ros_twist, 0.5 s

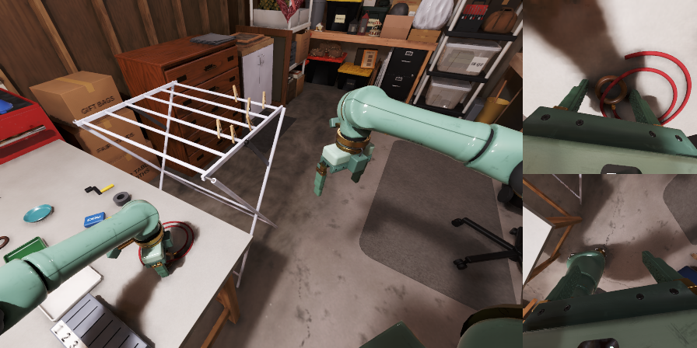R 424 -380 237, 0 0 -100, 0 -100 0, 110. L 533 105 12, 0 1 -100, 100 -6 0, 74. Base. Camera 129 -34 640, 68 -30 -67, -40 -92 0

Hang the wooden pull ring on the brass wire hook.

right_twist: {linear: {x: 0.000, y: 0.000, z: 0.000}, angular: {x: 0.00, y: 0.00, z: 0.00}}
right_gripper: {position: 0.110}
left_twist: {linear: {x: 0.000, y: 0.000, z: -0.002}, angular: {x: 0.00, y: 0.00, z: 0.00}}
left_gripper: {position: 0.038}
cmd_vel: {linear: {x: 0.000, y: 0.000}, angular: {z: 0.000}}
